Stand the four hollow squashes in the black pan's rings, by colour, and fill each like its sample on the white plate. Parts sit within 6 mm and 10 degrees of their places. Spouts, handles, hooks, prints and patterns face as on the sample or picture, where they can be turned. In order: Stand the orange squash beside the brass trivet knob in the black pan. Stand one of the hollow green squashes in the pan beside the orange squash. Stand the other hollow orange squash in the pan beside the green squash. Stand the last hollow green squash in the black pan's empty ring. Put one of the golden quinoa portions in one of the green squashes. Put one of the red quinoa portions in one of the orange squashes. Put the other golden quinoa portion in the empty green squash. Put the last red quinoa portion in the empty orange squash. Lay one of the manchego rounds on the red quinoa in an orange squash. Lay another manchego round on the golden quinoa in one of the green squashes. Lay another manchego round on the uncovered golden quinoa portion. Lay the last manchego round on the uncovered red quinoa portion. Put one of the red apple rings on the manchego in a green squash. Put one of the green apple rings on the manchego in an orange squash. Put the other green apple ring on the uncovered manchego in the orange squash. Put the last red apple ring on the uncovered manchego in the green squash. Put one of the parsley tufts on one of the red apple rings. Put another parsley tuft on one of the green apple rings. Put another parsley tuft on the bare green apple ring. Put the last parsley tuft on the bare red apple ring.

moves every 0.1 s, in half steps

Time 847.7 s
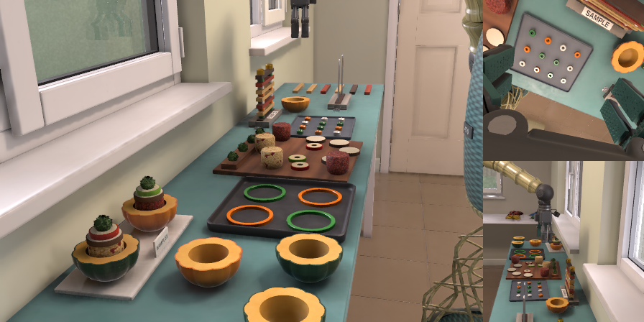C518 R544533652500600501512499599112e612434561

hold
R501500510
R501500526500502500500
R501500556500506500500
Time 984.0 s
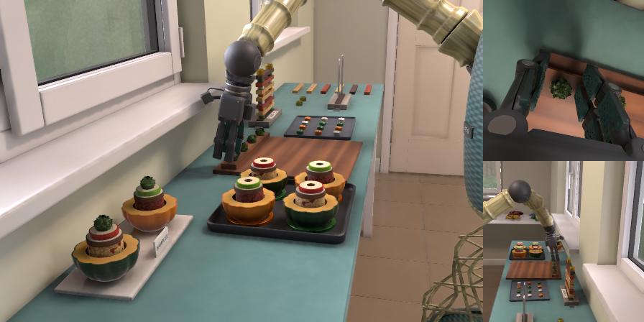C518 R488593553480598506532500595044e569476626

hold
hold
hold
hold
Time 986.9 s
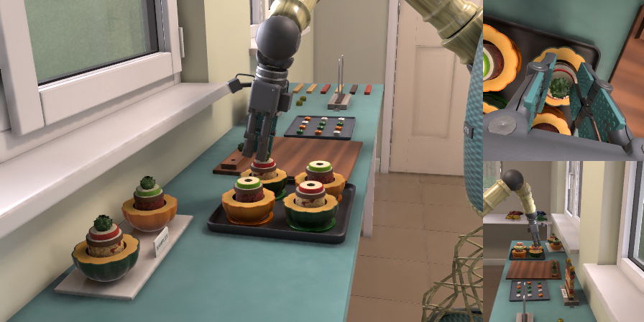C518 R505578507480598507532500595028e570463594

hold
hold
hold
hold
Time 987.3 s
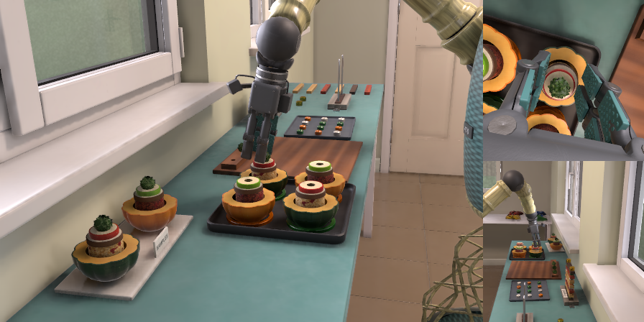C518 R505578507480598507532500595044e570464594

hold
R500484500
R499468506
R496462535
R491468570e521492566
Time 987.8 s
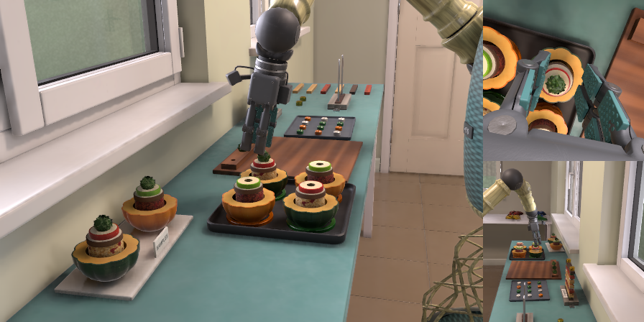C518 R505573510480598507532500595044e572461597

R486480595e521500584
R485492603e521502586
R485496603500500500500e523504582
R487498601e524506580
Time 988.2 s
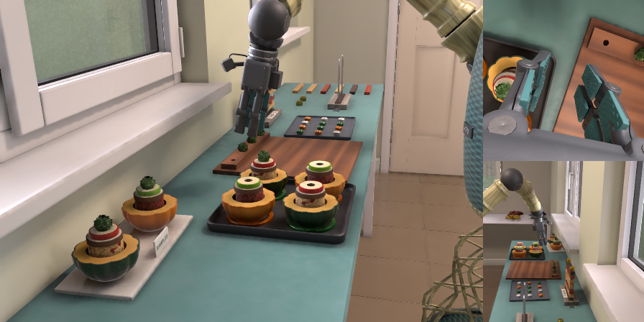C518 R502570531480598506531500595044e577462616

R487502604e526510577
R485504603e526512575
R485510601e523516572
R486518599e523518568
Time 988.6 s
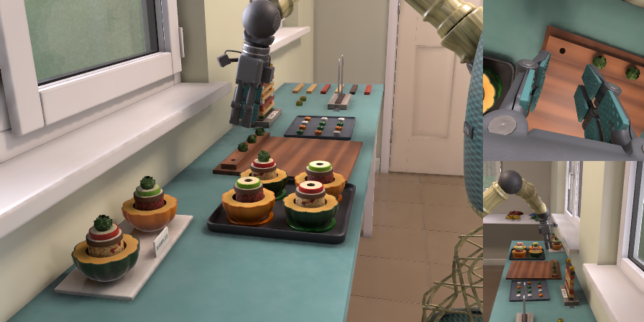C518 R498571553480598506531500595044e582465633

R488536592e516524559
R490548580e506526548
R492548549e497522527
R497538521
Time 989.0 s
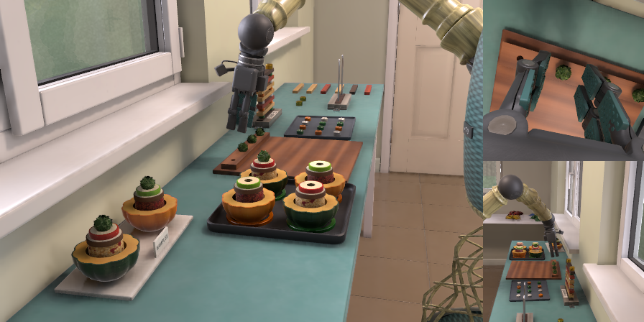C518 R496580570480598506531500595044e584470643

R500520502
hold
R500500500
R500500500
